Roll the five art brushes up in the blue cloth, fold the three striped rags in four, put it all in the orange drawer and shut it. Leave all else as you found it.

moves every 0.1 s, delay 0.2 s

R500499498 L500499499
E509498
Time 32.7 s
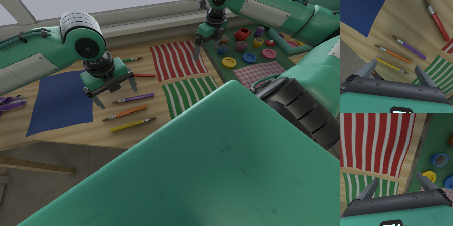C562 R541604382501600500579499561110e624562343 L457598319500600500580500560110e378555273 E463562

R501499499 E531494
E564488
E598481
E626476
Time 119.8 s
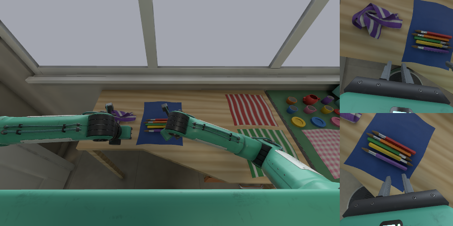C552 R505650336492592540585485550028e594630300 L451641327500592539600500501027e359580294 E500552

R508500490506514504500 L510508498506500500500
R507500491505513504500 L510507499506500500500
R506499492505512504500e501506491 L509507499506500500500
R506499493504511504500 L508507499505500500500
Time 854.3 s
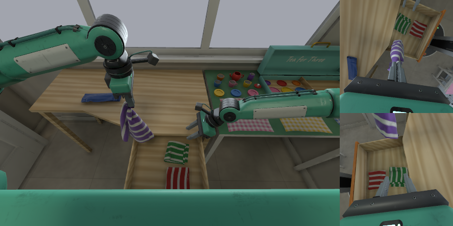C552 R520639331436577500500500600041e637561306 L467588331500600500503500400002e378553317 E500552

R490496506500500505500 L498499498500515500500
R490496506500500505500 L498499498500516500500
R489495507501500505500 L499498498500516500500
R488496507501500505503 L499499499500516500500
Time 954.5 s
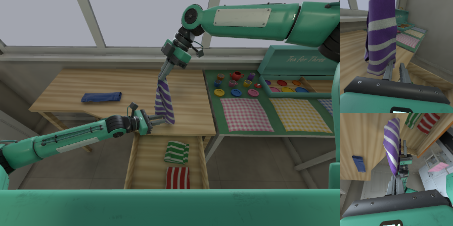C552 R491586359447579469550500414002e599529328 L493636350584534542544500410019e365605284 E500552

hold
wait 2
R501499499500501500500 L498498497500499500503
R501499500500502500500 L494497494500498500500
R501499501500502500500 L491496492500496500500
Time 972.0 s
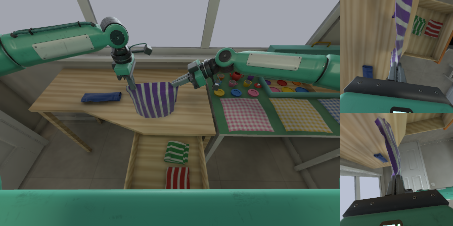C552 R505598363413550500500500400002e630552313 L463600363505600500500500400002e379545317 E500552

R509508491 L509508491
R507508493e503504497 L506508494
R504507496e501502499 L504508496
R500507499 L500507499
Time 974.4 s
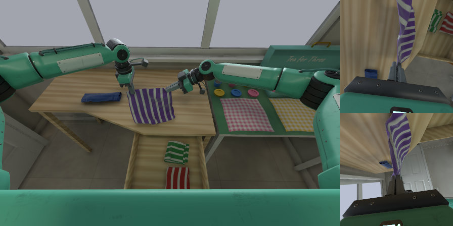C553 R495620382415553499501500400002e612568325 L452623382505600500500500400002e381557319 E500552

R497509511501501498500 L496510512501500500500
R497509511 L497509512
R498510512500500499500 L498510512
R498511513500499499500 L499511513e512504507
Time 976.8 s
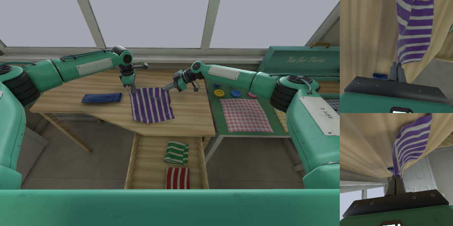C553 R493630394418557500500500400002e601575329 L450633394505600501501501400002e388563323 E500552

R505475480499499502500 L505475480
R505475479e516486494 L505475479e491487496
R505477479500500501500e517485493 L505476479
R505478478500500501500e516486493 L505478478
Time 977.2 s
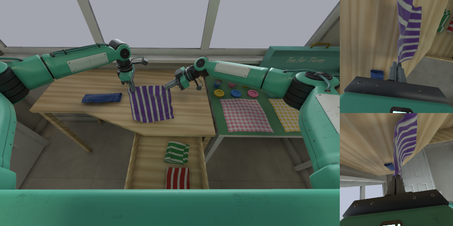C553 R494621388417555499500500400002e608569327 L452624387505600500501500400002e384558321 E500552

R506481477500500502500e515490493 L506481477
R507481477e518490490 L507481476
R508482474e517492490 L509481474
R509482472500499501500e519490488 L509481472
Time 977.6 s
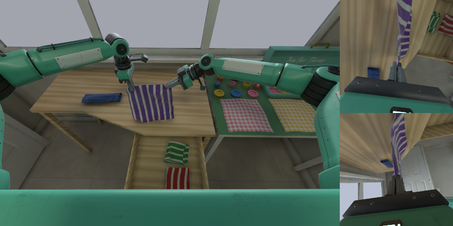C553 R497613379416554500500500400002e616562323 L454615379505600500501500400002e380554318 E500552

R510483471500499502500 L509483471
R510485470 L510485470
R510489470499500501500 L510489471
R510493471500500501500 L509492471
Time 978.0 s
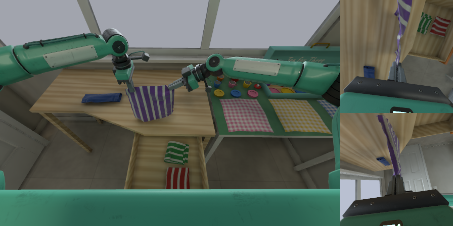C552 R501605366415552500501500400002e625558317 L458607366505600500501500400002e377550316 E500552

R509498471 L509497471e496497497
R508501470500500501500 L509501470e498496498
R508504469 L509504469
R509507468499499501500 L508506467
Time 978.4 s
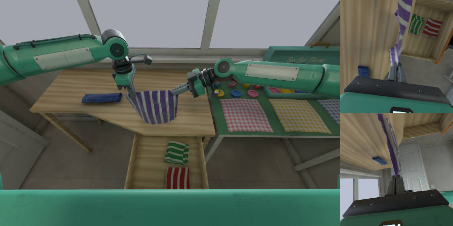C552 R504604356414551500500500400002e632556311 L462606356505600500501500400002e376549315 E500552

R508508468 L508508467
R508509468e513501487 L508509469
R507510471e510499489 L507509471
R506510475500500501500e509501490 L506509475
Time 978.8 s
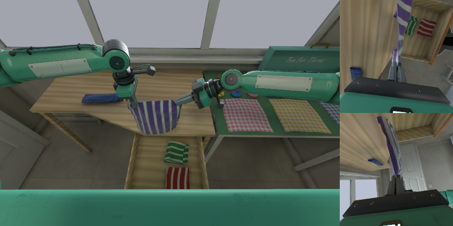C552 R508606343414550499501500400002e638556305 L465609343505600500501500400002e375550314 E500552

R505511481e507504492 L505510481
R505511486e505506494 L505510486
R504511491e503508496 L504511491
R503511495e502507498 L503511494
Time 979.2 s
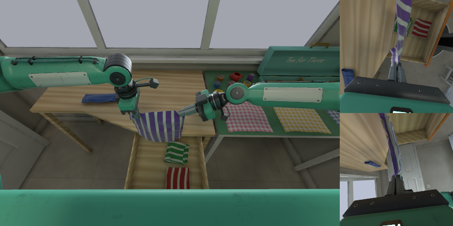C552 R510611334413549499500500400002e641557302 L468613334505600500501500400002e375552315 E500552

R502511496e499508500 L502511496
R502511496e499508500 L502511497
R501508497e499508500 L502508498
R501506498e499507500 L501506498
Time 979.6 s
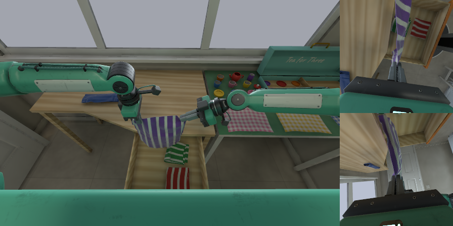C552 R512616332413549499501500400002e642560301 L469618332505600500501500400002e376555316 E500552

R500503499e499504501
Re499502501
hold
hold
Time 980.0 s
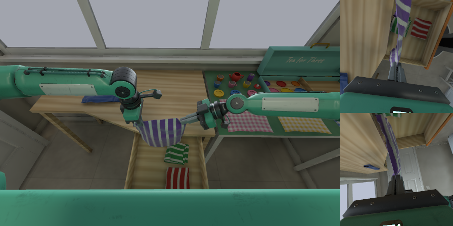C552 R512618332413549499500500400002e642561301 L470620332505600500501500400002e376556316 E500552

hold
hold
hold
R499499499
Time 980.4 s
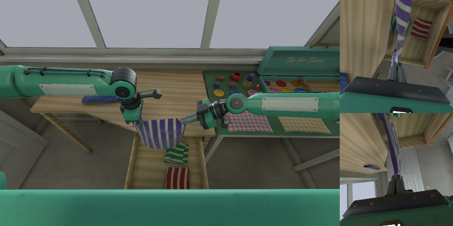C552 R512618332413549499500500400002e642561301 L470621332505600500501500400002e376556316 E500552

hold
hold
hold
hold
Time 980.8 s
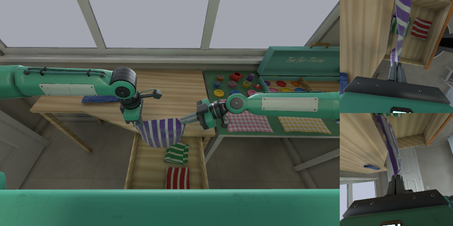C552 R512618332413549499500500400002e642561301 L470621332505600500501500400002e376556316 E500552

hold
hold
hold
hold
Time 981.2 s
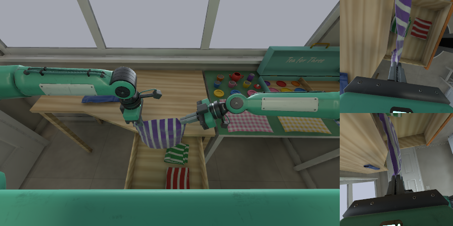C552 R512618332413549499500500400002e642561301 L470621332505600500501500400002e376556316 E500552

hold
hold
hold
hold
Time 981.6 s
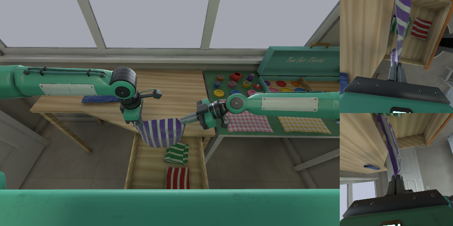C552 R512618332413549499500500400002e642561301 L470621332505600500501500400002e376556316 E500552

hold
hold
hold
R498499502 L499499502
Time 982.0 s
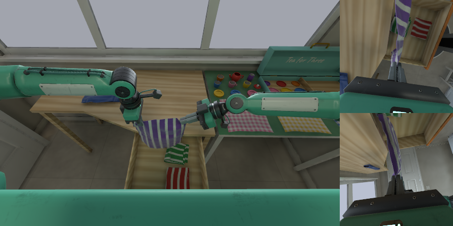C552 R512618332413549499500500400002e642561301 L470621332505600500501500400002e376556316 E500552

R497499506 L498500506
R497499510 L497500511
R496499513 L496500513
R495499516 L495499516
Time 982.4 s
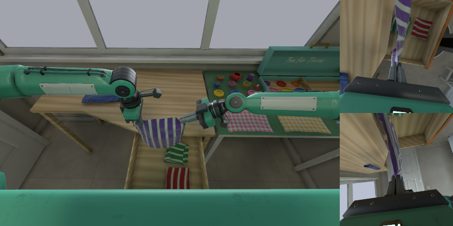C552 R511618334413549499501500400002e641562302 L469621334505600500501500400002e376556316 E500552

R494499517 L495500518501500499500
R494499519 L494500519
R494499519 L494500519
R494499519 L494500519
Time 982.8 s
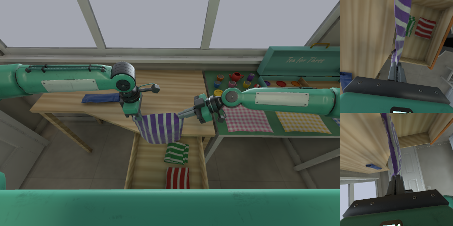C552 R509618341413549499501499400002e638564305 L467621341506600500501500400002e375556315 E500552

R493499519 L494500519
R493499519 L494500519
R493499519501500499500 L493500519e502499502
R493500519 L493501519e502498502
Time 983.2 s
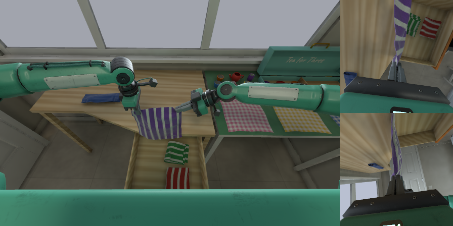C552 R506618350413549499501499400002e633566309 L464621350506600500501500400002e376557315 E500552

R492501520 L492501520
R492502520 L492501521
R492502520500500499500 L492502521
R492502520 L492502520
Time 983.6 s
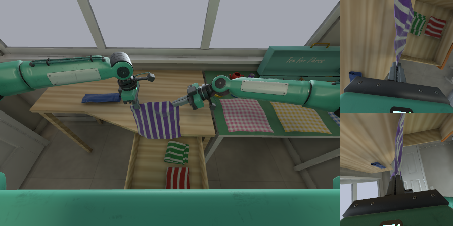C552 R504619358413550499501500400002e628568314 L462622358506600500501500400002e376557316 E500552

R493501520e483501513 L492502520
R493503519500501499500e485502511 L493503520
R493504520e484504511 L494504520
R493505519501500499500 L494506519
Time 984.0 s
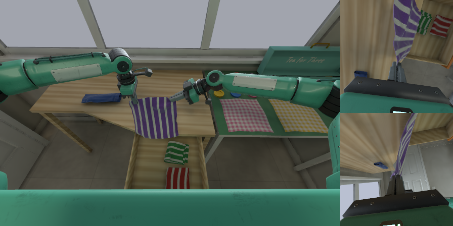C553 R501621367414551499501500400002e622568318 L458623367506600500501500400002e378558317 E500552

R494506519501500499500 L493506519
R494507519500500498500 L493507519
R494508518 L494508518
R495507518500500499500 L495508517
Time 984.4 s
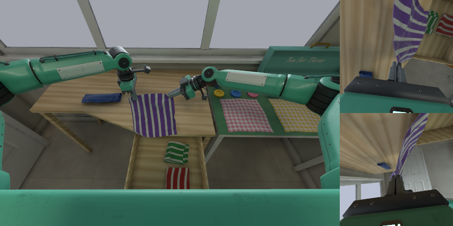C553 R497624376415553500500500400002e616571322 L455626376506600500501500400002e380559318 E500552

R495508517501500499500 L496508517e509503506
R496508516501500498500 L497508517e511502507
R497509515 L497508516
R497509516500500499500 L497509516
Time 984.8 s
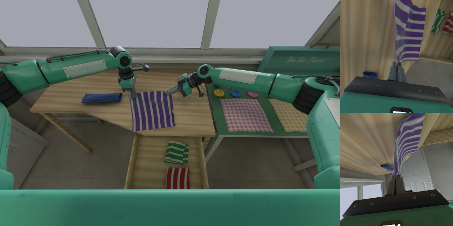C553 R495627383416554499501500400002e610573325 L453630383506600500501500400002e383561320 E500552

R497510516500500499500 L497511516
R497509516500500498500 L497510516
R498509515 L497509515
R498508512 L498508513
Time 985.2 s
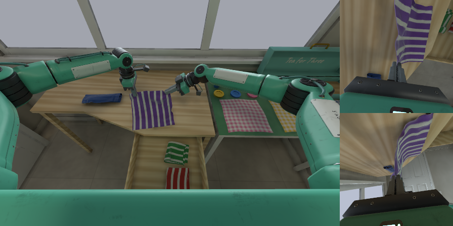C553 R494632390417556499501500400002e603577328 L452635390506600500501500400002e387564322 E500552

R498507510501501499500 L498507511
R499505507 L499505507
R500502505 L500503504
R500500502
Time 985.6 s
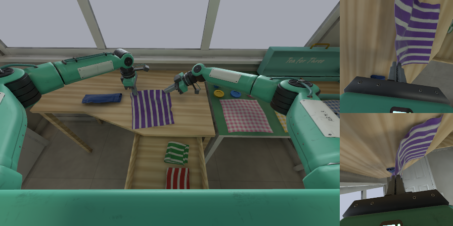C553 R493636395418557500500500400002e599579329 L451639395506600500501500400002e390566324 E500552

L500499500
hold
R500499499500499500500
hold
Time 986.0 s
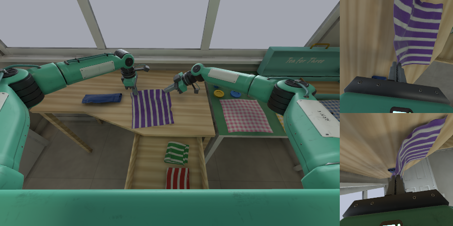C553 R493637397418557500500500400002e598580329 L451639396506600500501500400002e391567324 E500552

hold
hold
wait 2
R501501498 L500500497
R501502497500499500500 L500501495500499500500
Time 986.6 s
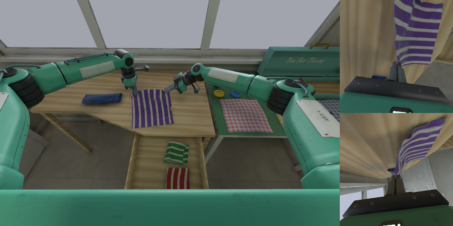C553 R493637397418557499501500400002e597580329 L451639396506600500501500400002e391567324 E500552

R500504497500497499500 L500503493500498500500
R500505496500496499500 L501503492500497500500
R500506495500496499500 L500504490500496500500
R501506494500497499500 L500504489500496500500
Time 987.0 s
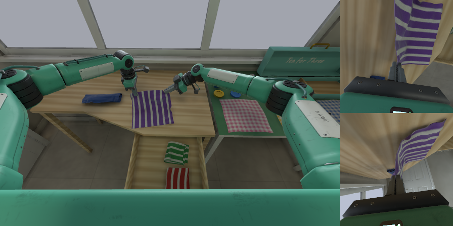C553 R493639395419558496505500400002e596581329 L451641394506600500504500400002e389567323 E500552

R501504493500497499500 L501504488500497500500
R501504493500497500500 L501503488500497500500e497499499
R501503492500497500500e497501502 L500503487500497500500
R502503490500497499500 L501502485500497500500
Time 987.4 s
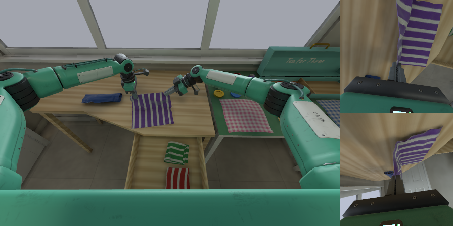C553 R493641394419558493508500400002e596582329 L451642390506600501509500400002e387567322 E500552

R502500489500497499500 L502501484500497500500
R503503485500497499500 L502502482500497500500
R503502484500497500500 L502502481499498500500
R504502484500497500500 L503502480499498500500
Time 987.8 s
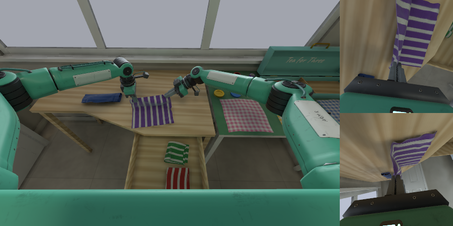C553 R494642388420560490513500401002e598581329 L452643383506600501513500401002e383567320 E500552

R503502484 L503502481
R503503485500498499500 L502502482500499500500
R503504485 L502503483500499500500
R502504484 L502504483
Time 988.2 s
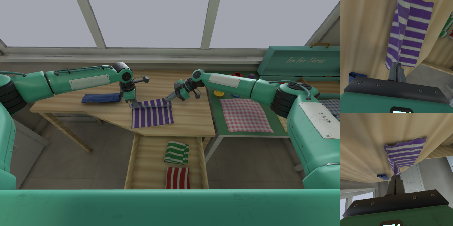C553 R495643383421560487515500401002e602581327 L452644376506600501515500401002e380567318 E500552

R503505485 L502505484
R503506485500500499500 L503506484
R503507485 L503507485
R503507485e505500498 L502507486
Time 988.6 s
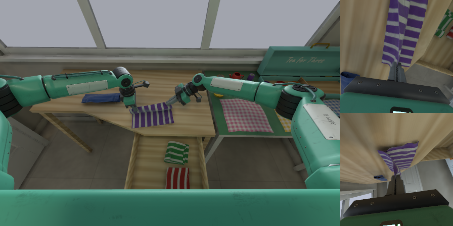C553 R496646376422561487516500401002e605582326 L454647369506600501516500401002e378569316 E500552

R503508486 L502507487e499502499
R502507487501500499500 L502507487
R502507488 L502507488
R502508488500500499500 L502509487
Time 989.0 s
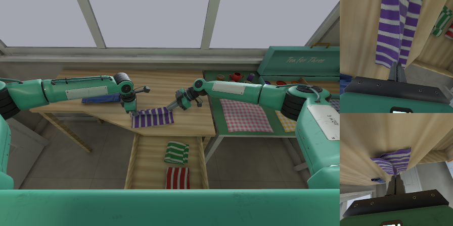C553 R497649372422561487516500401002e608581324 L454650365506600501516500401002e377569315 E500552

R502510488500499498500 L502509489
R503511489 L502509489
R502510490500500498500 L502509490
R502508491 L501509490
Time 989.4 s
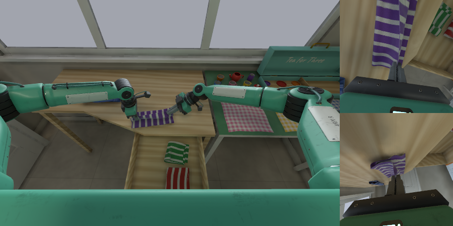C553 R498653367423563487517500401002e609582324 L455654360506600501516500401002e376571314 E500552

R501505493 L501506493
R502504495501500499500 L500504495
R501502497
hold
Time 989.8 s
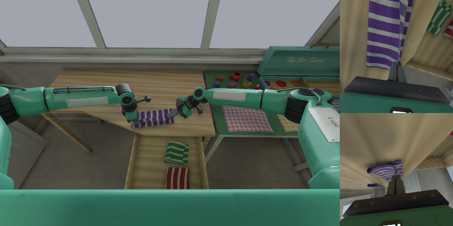C552 R499656365424564488516500401002e610583323 L455658357506600501516500401002e376573313 E500552

hold
R500500499502500500500 L501500499502500500500
R500501500504500500500 L501501499504500501500
R500502500506500500500 L500502500506500501500
R500503500508500500500 L500503500508500501500
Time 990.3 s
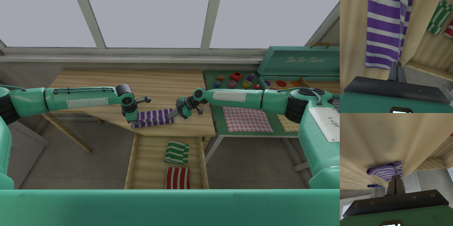C553 R498656365424565489516502401002e610583323 L455658357506600502516501401002e376573313 E500552

R500504500509500499500 L500504500509499501500
R501505500510500499500 L500504500510500501500
R500505501511500499500 L500504501511500501500e501501500
R501505501511501499500 L500505500511500502500e499502499
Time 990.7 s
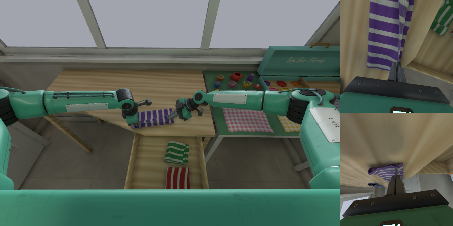C552 R498658365425566497516513402002e611582322 L455660358504599513516513402002e374575312 E500552

R500504500511501499500 L500504500510500502500
R501504501510500499500 L500505500510500502500
R500503500509500499500 L500503501509500501500
R500503500508500500500 L500503500507500501500
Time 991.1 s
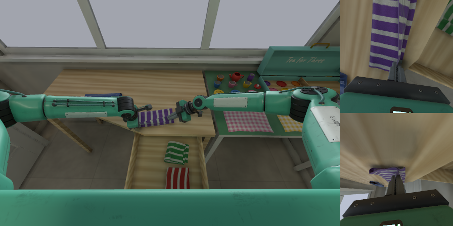C552 R498660366425566508515528405002e612580323 L455662358501596528515527405002e374576311 E500552

R500502500506500500500 L500503499505500501500
R500501500504500500500e497495503 L501503499503500501500
Re498496502 L500502499502500500500
hold
